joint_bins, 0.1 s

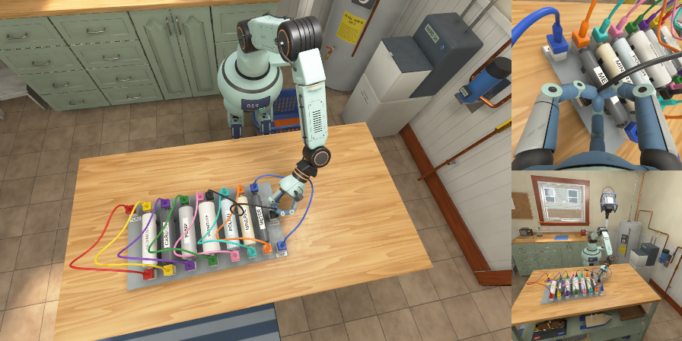R joints -11 47 90 95 -45 42, 658 -46 93, 50 -61 -61, -78 -63 -1, 0, tips 0 -8 132, 9 7 132, -3 4 128. Torso joints 304. Base. Camera 884 -197 937, -42 12 -90, 19 98 4

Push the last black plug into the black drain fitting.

128 128 128 128 128 128 33 128 128 128 128 128 128 128 128 128 128 128 128 128
